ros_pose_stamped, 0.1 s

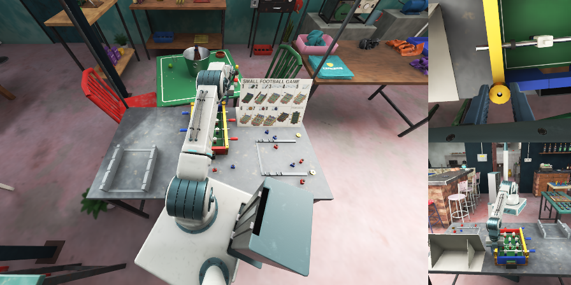R 201 -676 101, 1 1 -100, 92 40 1, 27. Base. Head -67 56. Camera -49 85 813, 22 -51 -83, -92 -39 0
pose: {position: {x: 0.2006, y: -0.6764, z: 0.1007}, orientation: {x: 0.547, y: 0.837, z: 0.004, w: 0.001}}
gripper: {position: 0.0270}
base: {forward: 0.0000, left: 0.0000, turn_left: 0.000}
head: {pan: -1.174, tilt: 0.979}

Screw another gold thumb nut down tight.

pose: {position: {x: 0.1997, y: -0.6770, z: 0.1005}, orientation: {x: 0.430, y: 0.903, z: 0.004, w: 0.000}}
gripper: {position: 0.0420}
head: {pan: -1.173, tilt: 0.978}
